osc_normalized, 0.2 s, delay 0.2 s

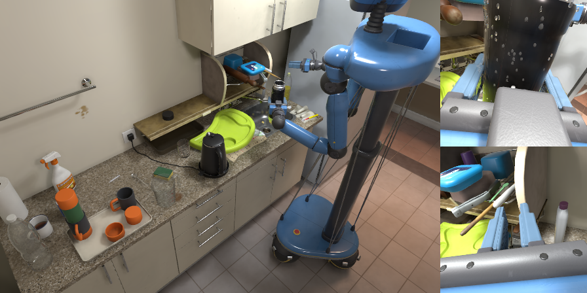R 515 -297 1248, 95 27 -14, 28 -96 0, 21. L 417 53 1190, 53 -85 0, -85 -53 0, 76. Base. Camera -259 1503 2167, 46 -61 -65, -80 -60 0

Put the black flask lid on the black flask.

[0.000, 0.000, 0.000, 0.000, 0.000, 0.000, 0.56, 0.000, 0.000, 0.000, 0.000, 0.000, 0.000, -0.42, -0.146, 0.145, 0.157]
